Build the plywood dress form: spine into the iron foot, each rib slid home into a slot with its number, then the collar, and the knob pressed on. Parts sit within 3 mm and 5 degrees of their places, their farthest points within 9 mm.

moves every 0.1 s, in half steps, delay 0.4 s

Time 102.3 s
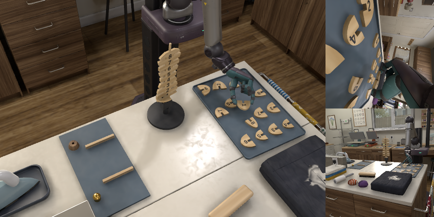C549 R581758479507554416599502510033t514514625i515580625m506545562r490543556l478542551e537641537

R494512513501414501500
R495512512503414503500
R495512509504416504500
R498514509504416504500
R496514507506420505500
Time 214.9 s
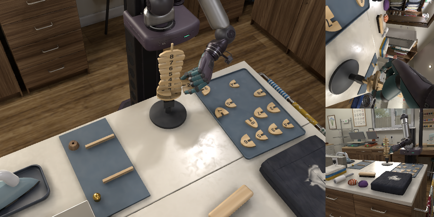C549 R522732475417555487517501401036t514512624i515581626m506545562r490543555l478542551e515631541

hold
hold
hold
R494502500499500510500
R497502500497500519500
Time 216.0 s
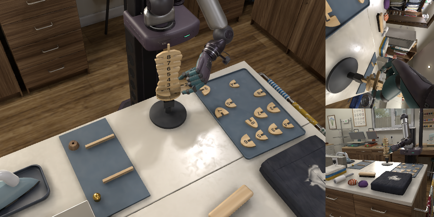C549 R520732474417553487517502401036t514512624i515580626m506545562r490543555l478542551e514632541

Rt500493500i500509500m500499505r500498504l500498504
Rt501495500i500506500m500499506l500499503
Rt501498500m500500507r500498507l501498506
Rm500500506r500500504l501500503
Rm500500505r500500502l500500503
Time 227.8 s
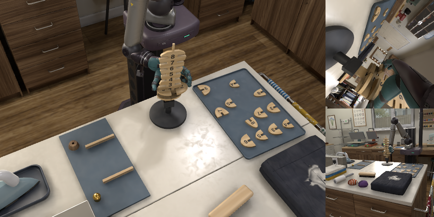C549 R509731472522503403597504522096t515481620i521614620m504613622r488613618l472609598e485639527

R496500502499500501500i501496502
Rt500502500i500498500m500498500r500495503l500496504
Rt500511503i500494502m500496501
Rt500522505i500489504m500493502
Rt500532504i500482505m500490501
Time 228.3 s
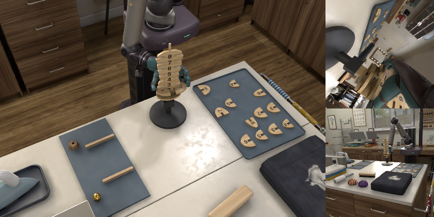C549 R508731472523504403597505523096t515482620i521613620m504612623r488612618l472609598e485639527

Rm500492501
Rt501492499i500496503m500505500r500503499l500501500
Rt502486498l500502498
Rt503485496r500502499
Rt501495498
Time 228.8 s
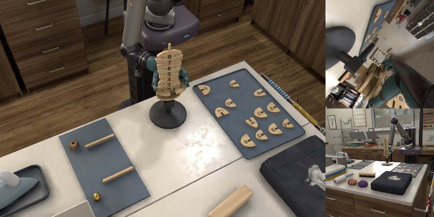C549 R508731472523503403597505523096t515492623i521612620m504604624r488607621l471605602e484639527

Rt500501500i499497501l500502499
Rl500502499
Rt500502501
Rt500501500l500502498
R497498500i500497500
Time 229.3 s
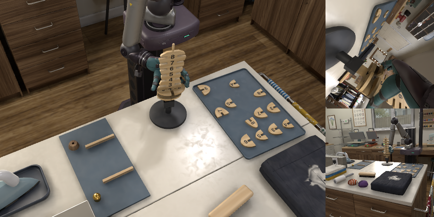C549 R508731472523503403597506523096t516481620i521610622m504609624r488610620l472604602e485639527

R494500500500500503500
R492500500t500503502i500498501m500499500r500494501l499497502
Rt500511503i500494503m500496501r500493501l499497502
Rt500524504i500487504m500493501r500495501
R496500502499500501500t500532503i500480505m500491501
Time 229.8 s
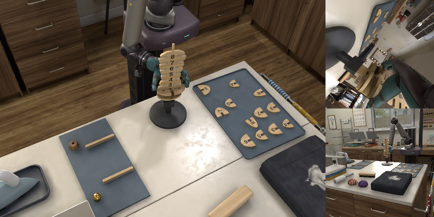C549 R508731472523503403597506523096t515485622i521609623m504609624r488610620l472606601e485639527

Rt500494499i501496502m500501501r500503500l500502499
Rt500490498i501497501m500504500
Rt501488497
Rt501496499
R497498500t501500500
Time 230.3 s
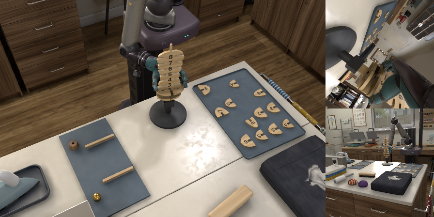C549 R507731472523504403597507523093t515496624i520607623m504602625r488603621l472602604e484639528

R494498500t500502501i500497501
R493498502t500503501i500501500m500499500r500496500l500497502
Rt500512503i500497501m500496501
Rt500524504i500489503m500493501r500497500
Rt500533503i499483504m500491501
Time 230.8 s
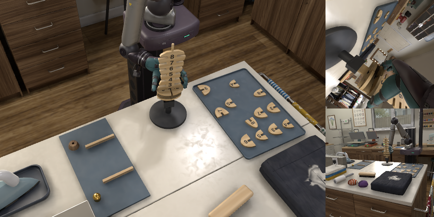C549 R507732472523504403597507524096t516487623i521606624m504606625r488606621l472604603e484639528

Rt500521502i500487503m500495500
R500500500501498501500t501526501i500482503m500495500
R501500501t502526501m500494501
Rt503531499i499477505m500488499r500495500l501497502
Rt503531499r500493500l501495502
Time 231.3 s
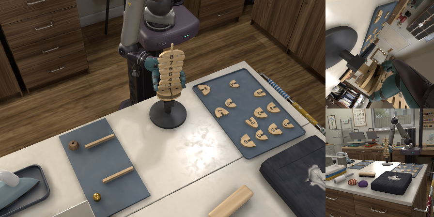C549 R506731472523503403597507523088t515499626i521606624m504599626r488602621l472601604e484639528

hold
Rt503532499
hold
hold
Rt502519501i500487503m500494500l499502499
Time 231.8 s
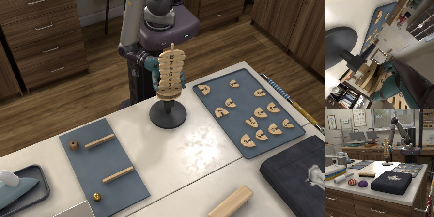C549 R506731472524504403597508524085t515500626i521604625m504598626r488597621l473595607e484639528

R499500501t500503501i500498501m500499500l500501500
R498500509t500498500i500501499m500502500r500502500l500502499
R494498522t500497500i500503499m500504500r500504500l500504498
R488498546t500495499i500504498m500508500r500508500l500507497
R484496566t501493498i500505497r500507500l499511494
R488492573503494503500t501494498i500501499m501504500r500506500l499508496
R498486568509486505500t501495499i501500500r500504500
R519478560518472510500t500497499r500502500
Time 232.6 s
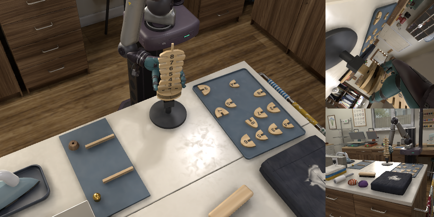C549 R506732472524504403597508525090t514497625i521605624m503599625r488597621l473593608e484638528

R540472554526462516500
R567464552535452521500
R591462552540446528500
R616464550541444532500
R637472548540446533500
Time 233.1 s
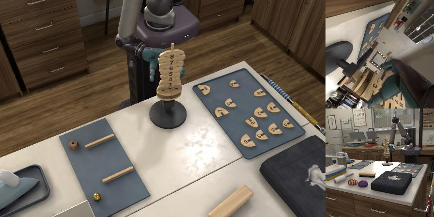C549 R505730485529508405595509530096t515488623i521603625m504607626r488607621l472603603e484635534

R652480543536450532500
R662490538531456528500
R666500531525460523500
R668512525521460519500
R668524516518460513500i500502499
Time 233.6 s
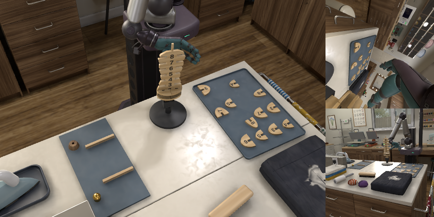C549 R524725495555537425577512563096t515488623i521603625m504607626r488607621l472603603e496625556

R667534505516458509500
R665544492514454505500
R662554481511450502500
R655566468510442501500
R649574457510436498500
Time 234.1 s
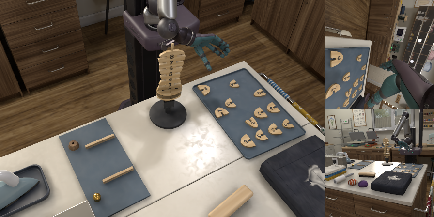C549 R556726501565558451555510583096t515488623i521603625m504607626r488607621l472603603e502624559

R638580442508432497500
R625584432507428495500
R607582429505430494500
R588580429503432494500
R569576433503438494500
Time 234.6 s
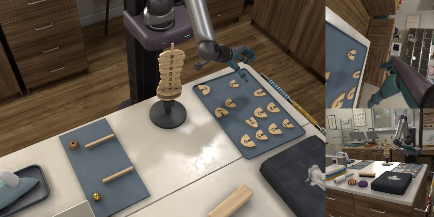C549 R584735499574563476527504596096t515488623i521601626m504607626r488607621l472603603e516636534

R553570438500446494500
R540564447500454494500
R526552459498466496500
R516540474500478497500
R506524487
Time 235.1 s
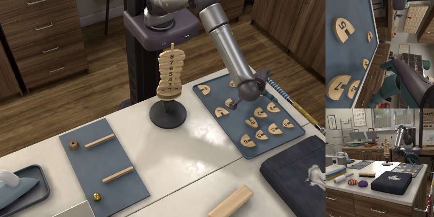C549 R608752486577561519477499597096t515488623i521601626m504607626r488607621l472603603e536668510

R500512494499496499500
hold
hold
hold
hold
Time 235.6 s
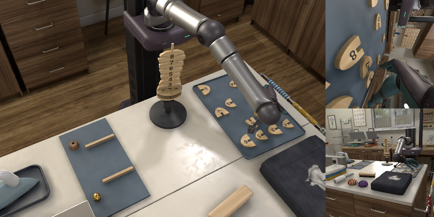C549 R614761480572559536456499590096t515488623i521601626m504607626r488607621l472603603e544697504

Ri499505498m500492500r500497501
Ri497505498m500465493r500479500l500491504
Ri495504498m501444471r501444483l503462504
Ri495504498m502452456r502440457l507440483
Rm502476463r502462451l506451457
Rr502489467l504478457
Rm500498493l500497477
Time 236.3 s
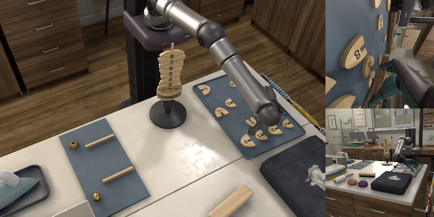C549 R614763479572559537455500589094t515488623i520602625m504592625r488599622l472601604e544698504

Ri500503499m500499495l500500494
Rm500500496r500500498l500500498
Rr500501496l500501496
Rl500501497
Rr500500499
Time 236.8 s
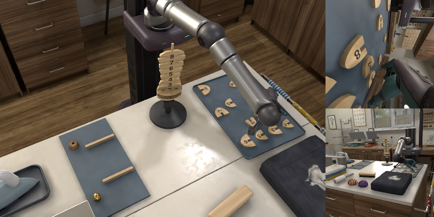C549 R614763479572559537455500589070t515488623i515603625m506544578r490539570l479538564e544698504

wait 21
Rt500515501i500491501
Rt500517501i500488501
Rt500515501i500487501
Ri500495500
Rt500503500i500495500
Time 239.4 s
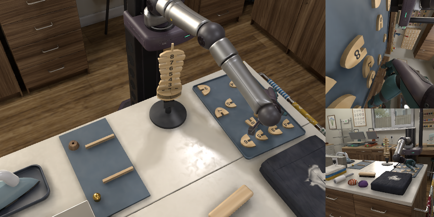C549 R614763479572559537455500589070t515489623i515604624m506544574r491540567l479539560e544698504

Ri500496500
Rt500503500i500498500r500501499l500500499
Rt500501500i500499500
Rt500503500i500497500m500500499
Rt500499500i500499500m501500500
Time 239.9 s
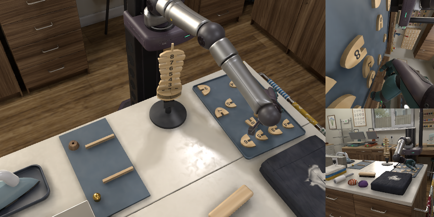C549 R614763479572559537455500589044t515507624i515588626m506544574r491540567l479539560e544698504

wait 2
Rm499500500
Rm499500500
R499500501
R499506501
R497514503
R499524504
R499528504
R499528504
R499522504
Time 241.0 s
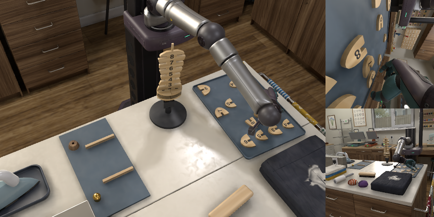C549 R614763479572559537455500589042t515508624i515586626m506544574r491540566l479539559e544698504

hold
R497506503
hold
Rt502504500i501495500
hold
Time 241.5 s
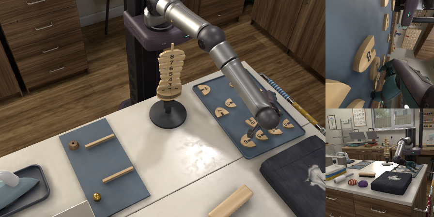C549 R614768479572559537455500589042t514508624i515586626m506544574r491540566l479539559e545702504

hold
Rt502505500i501495500
hold
Ri501495500
Rt503504500i502495500
Ri502495500
Rt503504500i502495500
Rt502504500i501495500
Rt502504500i501499500
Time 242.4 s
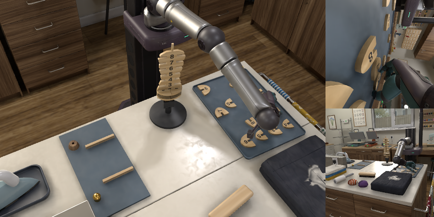C549 R614768479572559537455500589037t512511624i513583625m506544574r491540566l479539559e545702504

Rt503501500i502498500
Rt503505500i502493500m500500499
Rt503509500i502489500m500500497r499500497l500500497
Rt503511499i503487499l501500497
Rm500500497r500500497
Rt503511499i503487499m500500497r500500497l501501498
Ri502487499m500500497l501501498
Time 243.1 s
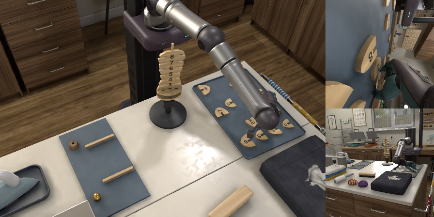C549 R614768479572559537455500589033t513514624i513582625m506544574r491540566l479539559e545702504

Rm501500497r500500497l500500498
Rm501500497l500500498
Rt503511499m500500497r500501497l500500498
R499500501
R499492501m500500497r500501498l500501498
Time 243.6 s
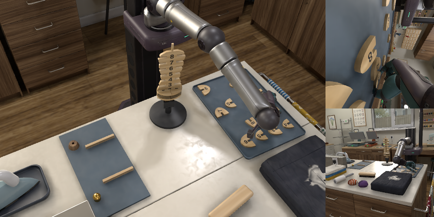C549 R614768480572558537455500589030t513516624i514580625m506544569r490540561l479540555e545702504

R497480503
R493462507500502497500e490458496
R487446518499502489500t501512498m500501499r499501499l500501499e477424498
R474438538499502477500e459386501
R458434559498504469500e444360509
R443430581497508465500
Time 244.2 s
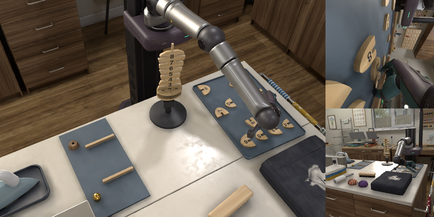C549 R614768480572559537455500589030t514516624i515579625m507544564r490541557l478541552e545702504

R432426597495512463500
R421424612493514469500
R413424621490518478500
R406424625490520491500
R402424627489524501500
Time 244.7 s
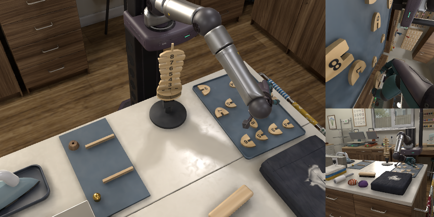C549 R610756486581548534458507590031t515516624i515579625m507545563r490542556l478542551e537680505

R398424626491526513500
R395424626494530524500t499512498r500501500
R395426623496534537500
R399428619498538544500
R412436604500536545500
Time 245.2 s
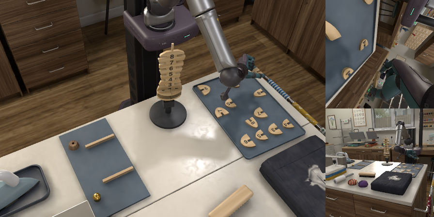C549 R595741507590538521471518594031t515516624i515579625m507545563r490542556l478542551e521649519

R425448586502532542500
R445462561502526534500
R461476540501518525500
R477486522502512515500
hold
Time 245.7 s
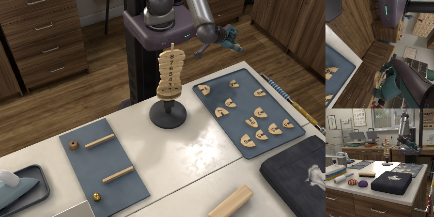C549 R576728529582558499489517598031t513516624i515579625m507545563r490543556l478542551e508626553

Rt502512499
hold
hold
B500499500
B500494500
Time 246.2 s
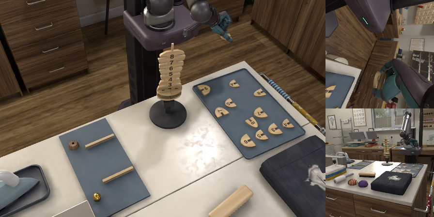C549 R568723537570570490499515599031t513516624i515579625m507545563r490543556l478542551e501622571

B500483500
B500470500
B500457500
B500446500
B499439500
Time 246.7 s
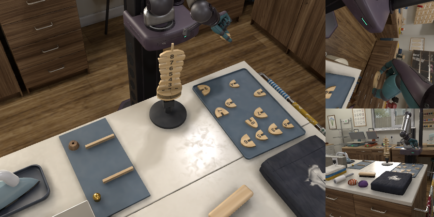C549 R568723537570571490499515599031t514516624i515579625m507545563r490543556l478542551e500622571

B499435500
B500434500
B500436500
B500441500
B499448500
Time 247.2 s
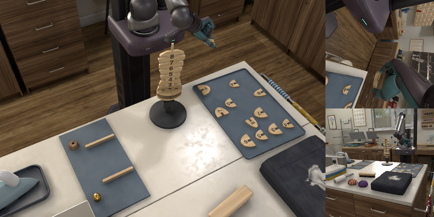C549 R547723526570571490499515599031t514516624i515579625m507545563r490543556l478542551e480622560

B500457500
B500468500
B500481500
hold
hold
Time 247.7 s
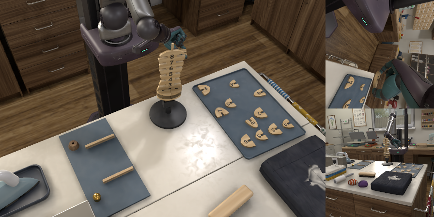C549 R519723510570571490499515599031t514516624i515579625m507545563r490543556l478542551e452622544

hold
hold
hold
R488498495500502500500
R478496491500506500500
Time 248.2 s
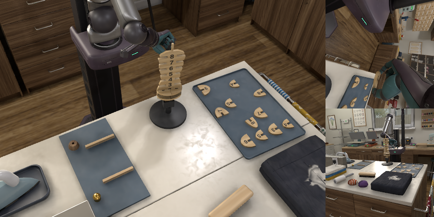C549 R511723506570571490499515599031t514516624i515579625m507545563r490543556l478542551e444622540

R456492480500512503500
R436490467500516503500
R411488447501518501500
R391488429503516500500
R384492407507506495500
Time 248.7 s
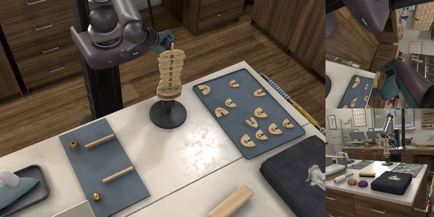C549 R511723506570571490500515599031t514516624i515579625m507545563r490543556l478542551e444622540

R384498390509494490500
R398506377513478485500
R417514371517464481500
R450520380520454478500
R481524392520450478500
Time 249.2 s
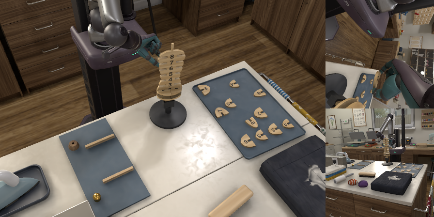C549 R497721497568571484509514599031t514516624i515579625m507545563r490543556l478542551e443622541

R514522419517454481500
R537520444515462484500
R544512472509474490500
R542506489
R528502498
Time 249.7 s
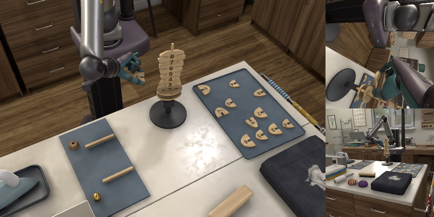C549 R481723473578563507489502599031t514516624i515579625m507545563r490543556l478542551e446630509

hold
hold
hold
hold
hold
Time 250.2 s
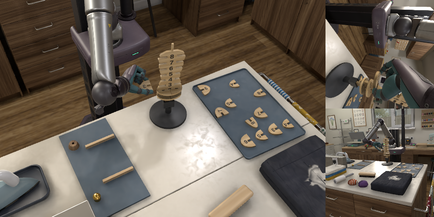C549 R488725467579556525471497596031t514516624i515579625m507545563r490543556l478542551e450639495

hold
hold
R500498503
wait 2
R507500504
R514500505
R522500506
R524500506503502500500
R523500507
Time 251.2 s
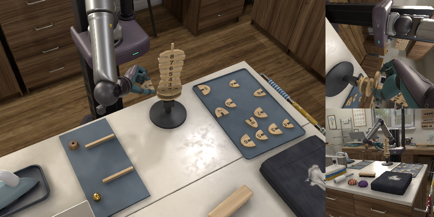C549 R489725467579556525471497596031t514516624i515579625m507545563r490543556l478542551e450639495

R523498507
R520498507499500501500
R516496506
hold
hold
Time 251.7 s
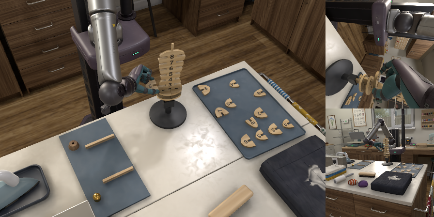C549 R493726468579556525472496596031t514516624i515579625m507545563r490543556l478542551e451639495

hold
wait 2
R503500503t499512498
hold
R504500504
hold
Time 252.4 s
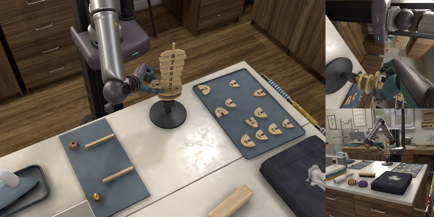C549 R495725468579557525472497596031t515516625i515579625m507545563r490543556l478542551e452639496

hold
hold
hold
R501500501
Rt499509499i501490499
Rt500503500i501497500
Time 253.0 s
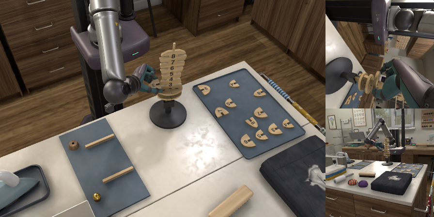C549 R496725468579557525472497596031t514516624i515579625m507545563r490543556l478542551e452639496

Rt500499500i500501500
Rt500497500i500503500
Rt500495500i499504500
Rt500491500i499507500m500499505r500498503l500498504
Rt501493500i500504500m500498507r500497504l500499503
Rm500499508r500498506l501498506
Rt500499500m500500506l501500503
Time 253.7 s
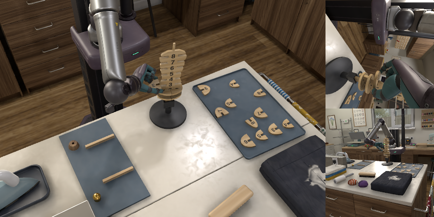C549 R496725468579557525472497596034t514515624i515582625m507545563r490543556l478542551e452639496

Rm500501504l500500503
R496498502t500494500i500506500r500500502l500500502
R487496499t500483499i500518499m500500501r500500502
R476496497t500483498r500500502
R454494491t500489498i500510498m500500501r500500502l501500501
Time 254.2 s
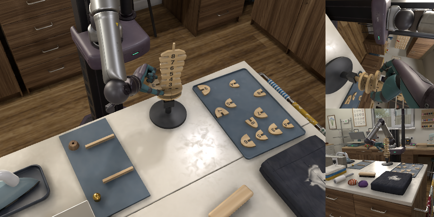C549 R496725468579557525472497596044t515506624i515587626m507543572r490540562l478540556e452639496

R440492489500502503500
R436482494502510504500
R444474506503522508500
R459462522506538514500
R474454538511550518500
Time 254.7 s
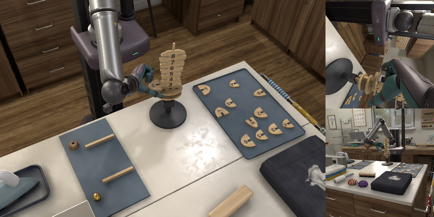C549 R493725468579557525472497596069t515489623i515604624m507543574r490540565l478539559e451638496

R491448551517562520500
R506450562522568520500
R524454570526572518500
R538460572531574517500
R555468574535572512500
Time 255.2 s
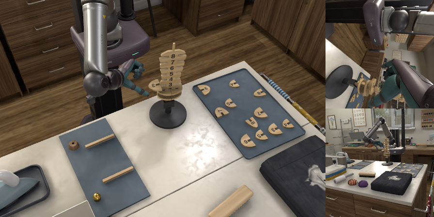C549 R484720468578561514488493599072t515488623i515606624m507544574r490540566l479540559e447634503

R568474571537572509500
R582484571541570505500
R593490564543570501500
R608500556544570496500
R619506547543570491500
